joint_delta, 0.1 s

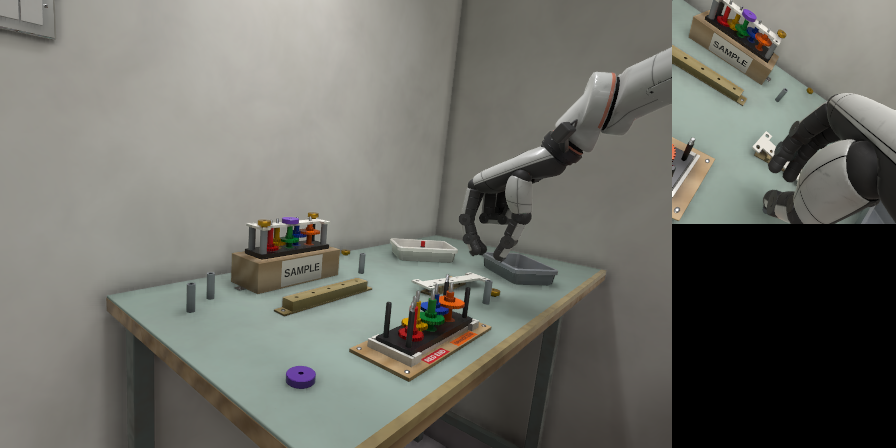R joints -3 -3 109 15 51 -59, 590 118 919, 2 3 -100, 84 55 4, 20, tips 21 45 177, 33 87 178, 8 88 178, -14 57 94, -30 56 84. Torso joints 302. Base. Camera -83 515 1065, 97 -16 -17, -15 -99 7

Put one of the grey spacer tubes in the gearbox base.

R533530479527500446501t500500500i500500500m500500500r500500499l500500500 B500500500
